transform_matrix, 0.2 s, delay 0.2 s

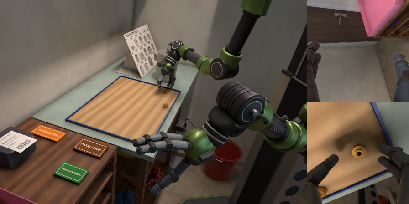R 285 -567 46, 0 -1 -100, -84 -55 0, 71, tips 0 -44 145, 12 44 146, -12 44 147. L 565 317 294, 92 19 -34, -33 -6 -94, 126, tips 0 75 145, 12 -74 147, -12 -74 147. Base. Camera 672 670 663, -22 -84 -49, -97 19 12
right matrix: 0.550 -0.835 0.002 0.285 -0.835 -0.550 -0.006 -0.567 0.006 0.001 -1.000 0.046; gripper: 0.071; thumb: 0.000 -0.044 0.145; index: 0.012 0.044 0.146; middle: -0.012 0.044 0.147
left matrix: 0.196 -0.331 0.923 0.565 -0.981 -0.063 0.185 0.317 -0.003 -0.942 -0.337 0.294; gripper: 0.126; thumb: 0.000 0.075 0.145; index: 0.012 -0.074 0.147; middle: -0.012 -0.074 0.147
base: 0.000 0.000 0.000

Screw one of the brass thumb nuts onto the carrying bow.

right matrix: 0.557 -0.830 -0.007 0.281 -0.830 -0.557 -0.003 -0.567 -0.001 0.008 -1.000 0.044; gripper: 0.040; thumb: 0.000 -0.031 0.146; index: 0.012 0.026 0.146; middle: -0.012 0.026 0.147
left matrix: 0.196 -0.331 0.923 0.565 -0.981 -0.064 0.185 0.317 -0.002 -0.942 -0.337 0.294
